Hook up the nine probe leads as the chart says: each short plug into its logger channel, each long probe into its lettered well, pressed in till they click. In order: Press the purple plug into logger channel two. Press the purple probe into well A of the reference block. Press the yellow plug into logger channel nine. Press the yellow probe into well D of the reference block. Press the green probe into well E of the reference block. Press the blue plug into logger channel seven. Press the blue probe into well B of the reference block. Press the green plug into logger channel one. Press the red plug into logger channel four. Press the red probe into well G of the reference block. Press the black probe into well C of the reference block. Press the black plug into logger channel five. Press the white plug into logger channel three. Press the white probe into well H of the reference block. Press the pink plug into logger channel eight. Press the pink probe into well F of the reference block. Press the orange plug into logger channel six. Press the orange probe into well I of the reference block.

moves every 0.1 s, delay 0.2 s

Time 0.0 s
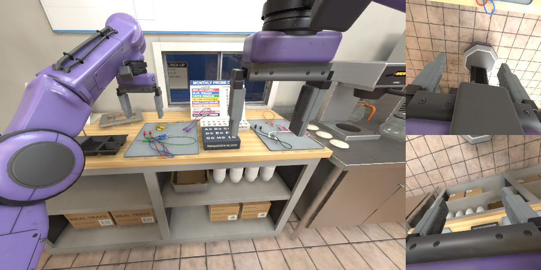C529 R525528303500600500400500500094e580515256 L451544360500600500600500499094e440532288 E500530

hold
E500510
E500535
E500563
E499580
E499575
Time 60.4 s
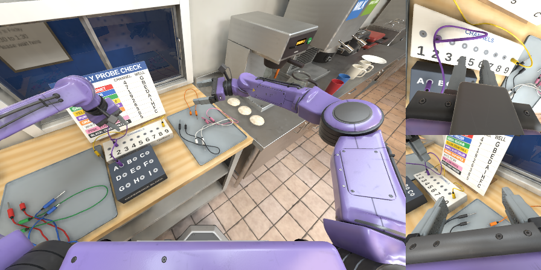C551 R490595388407531519513481597094e581559306 L405611351510597522571477567027e370558260 E500552

L426502486483496491500
L427507489483495495500
L435515492484495502500
L445522496486495507500
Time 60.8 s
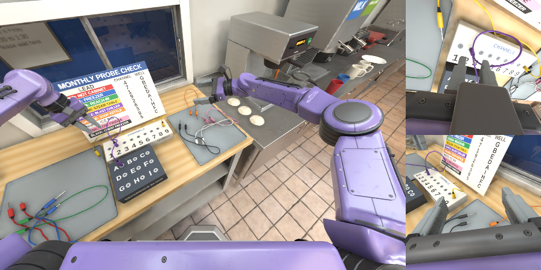C551 R490595388407531519513481597094e581559306 L379611345523597503565482574027e370560260 E500552

L464525498489496509500
L480521500493497508500
L492513500
hold
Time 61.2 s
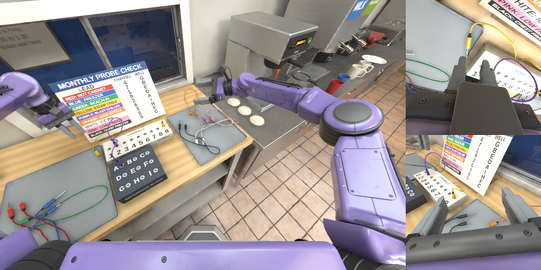C551 R490595388407531519513481597094e581559306 L365619344516598490562498579027e373558267 E500552

hold
R500500499
hold
L501501499
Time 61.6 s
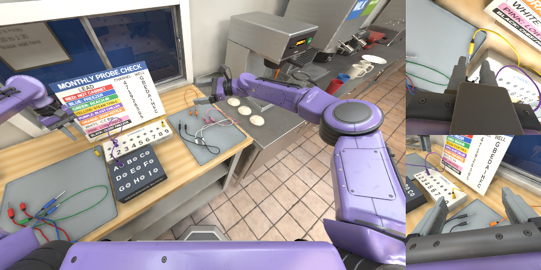C551 R490595388407531519513481597094e581559306 L364620344514599490561500579027e373558268 E500552

L507505494
L512511488
L515526485500501500500e490514484
L515540486
L511547490
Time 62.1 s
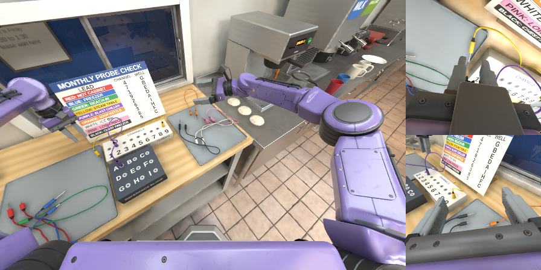C551 R490595388407531519513481597094e581559306 L366623342513599490561500579027e371560264 E500552

L506545495
L503537498
L502529499
L501520499
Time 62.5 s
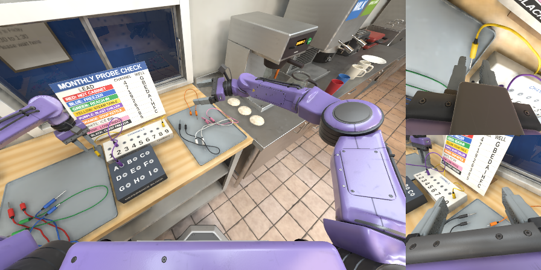C551 R490595388407531519513481597094e581559306 L370639339513599489562500579027e370564264 E500552

L500515499
L500510499
L500507500
hold
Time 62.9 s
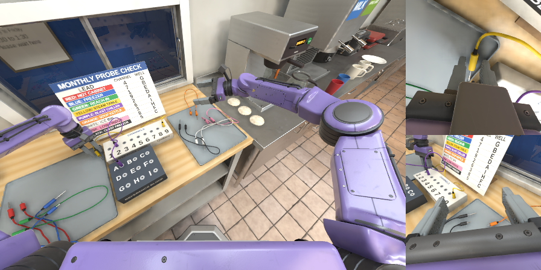C551 R490595388407531519513481597094e581559306 L370646338514599489562500579027e370566265 E500552

L500505500
L499505499499500500474
hold
L499505499
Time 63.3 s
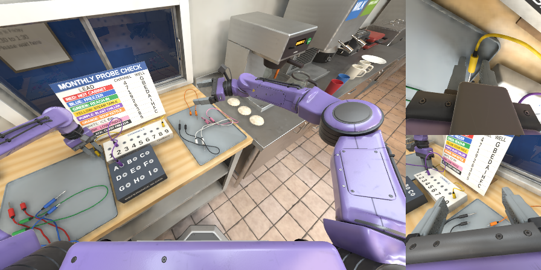C550 R490595388407531519513481597094e581559307 L370647339513599490562499579026e370566265 E500552

hold
hold
hold
L500496498499499500500
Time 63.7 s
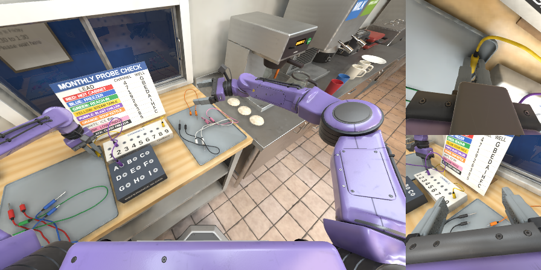C550 R490595388407531519513481597094e581559307 L370647339513599490562500578012e370566266 E500552

L500489494499495500500
L501484479500481500500
L502487463500468500500
L504499455500462500500
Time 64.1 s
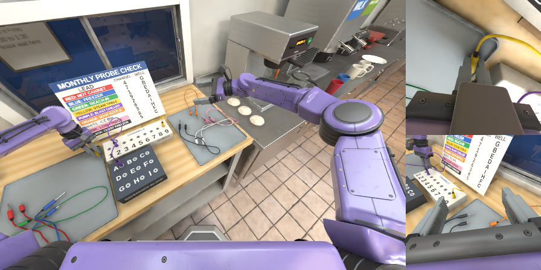C551 R490595388407531518513481597094e581559305 L370644335514599490556501583012e369566260 E500552

L504512459500465499500
L502516474499477499500
L501514489
L500507498499497500500
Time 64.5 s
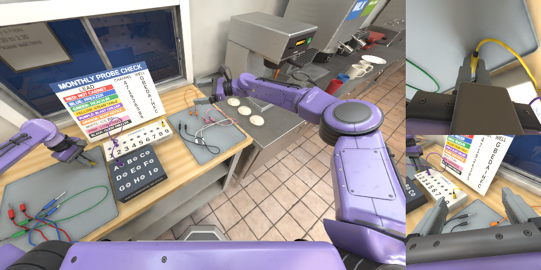C550 R490595388407531519513481597094e581559307 L371646323517599498517499598012e365579241 E500552

L501503500500499500510
L501503500500500500504
L500503500500500499500
L499501500499500495500
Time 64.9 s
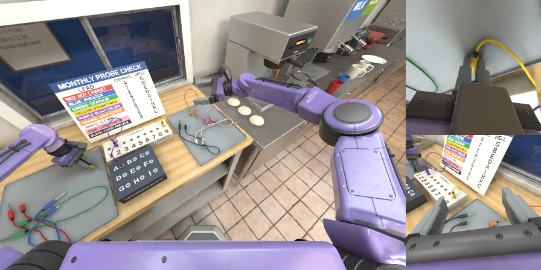C551 R490595388407531519513481597094e581559306 L371647321517599497515500599016e365580240 E500552

L500499500498500489497
L501498499497500481500
L500497500496500475500
L499497500496500471500
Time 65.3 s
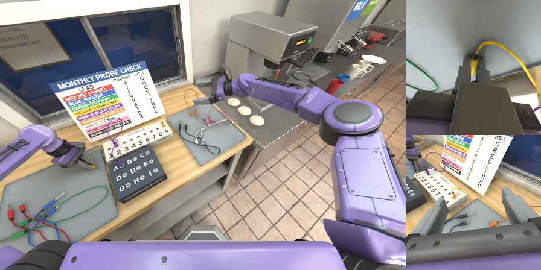C551 R490595388407531519513481597094e581559306 L371647321528596495515501599013e365578242 E500552

L498496501496500470500e505481538
L498496501496500470500e509489543
L499496501496499471503
L500496502497499475500
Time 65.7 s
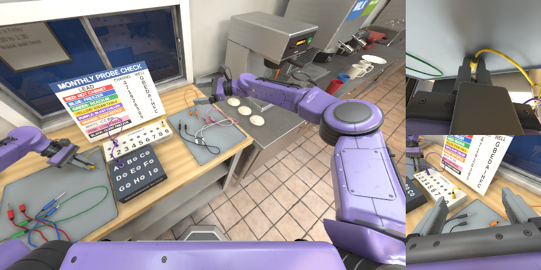C551 R490595388407531519513481597094e581559306 L371646321560579490515501599013e367571254 E500552

L500498502498500481500
L500499501499500489500
hold
L501499500
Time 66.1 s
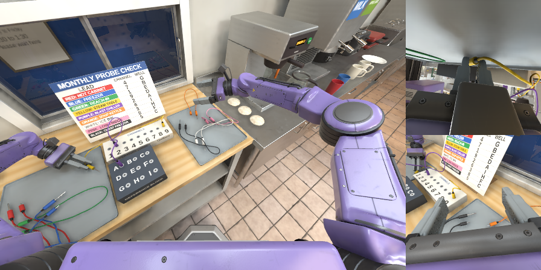C551 R490595388407531519513481597094e581559306 L370645321578561488515500599016e371574267 E500552

hold
hold
hold
hold
